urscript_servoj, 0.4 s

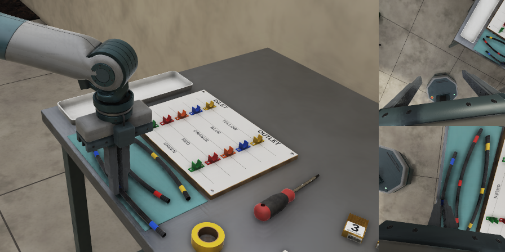R joints 85 -14 96 100 96 83 41, 549 -499 21, 0 0 -100, 79 -61 0, 8. L joints 106 3 -88 74 -75 97 -107, 616 -84 267, 0 0 -100, 0 -100 0, 128. Torso joints 696. Camera -42 -796 600, 80 22 -55, 29 -95 5
servoj([1.4880, -0.2502, 1.6760, 1.7521, 1.6758, 1.4564, 0.7192]) # right
rq_move(238) # right
servoj([1.8502, 0.0451, -1.5343, 1.2990, -1.3166, 1.6910, -1.8667]) # left
rq_move(0) # left
set_torso([0.696])

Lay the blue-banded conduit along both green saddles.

servoj([1.5675, -0.2117, 1.6142, 1.6315, 1.5782, 1.5218, 0.8111]) # right
rq_move(244) # right
servoj([1.8500, 0.0439, -1.5346, 1.2967, -1.3167, 1.6913, -1.8679]) # left
